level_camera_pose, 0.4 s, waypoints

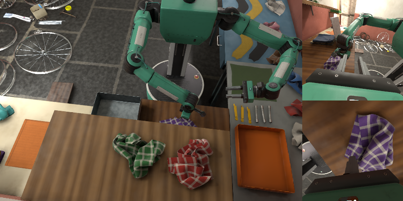R 206 1228 532, 0 100 -1, -37 -1 -93, 0. L 406 985 569, -96 27 12, 13 0 99, 35. Base. Camera 1277, -1 88 47, 100 1 0
R552807383500600499463499407000 L601746392404527512513500599035 B500500500

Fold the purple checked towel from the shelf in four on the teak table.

R551816380500600499462500407001
